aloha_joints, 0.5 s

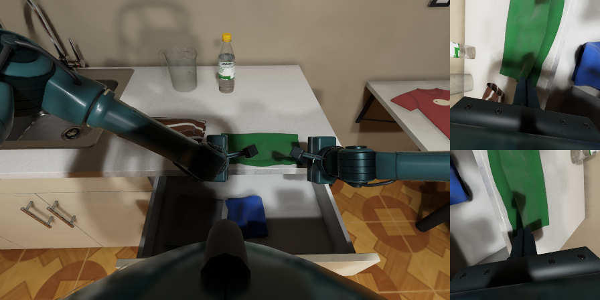R joints 84 57 -117 117 -161 45 3, 504 -218 936, 69 15 -71, 72 0 70, 2. L joints 95 11 -129 104 -149 57 32, 509 3 934, 68 -16 -71, -72 1 -69, 2. Torso joints 477. Base. Head 0 48. Camera 108 0 1403, 67 0 -74, 0 -100 0
[1.663, 0.190, -2.250, 1.811, -2.608, 0.997, 0.561, 0.02, 1.467, 1.002, -2.049, 2.038, -2.813, 0.786, 0.060, 0.02, 0.477, 0.000, 0.000, 0.000, 0.002, 0.838]

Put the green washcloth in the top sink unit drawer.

[1.665, 0.191, -2.250, 1.813, -2.605, 0.997, 0.559, 0.12, 1.468, 1.002, -2.049, 2.037, -2.812, 0.786, 0.060, 0.12, 0.477, 0.000, 0.000, 0.000, 0.002, 0.836]
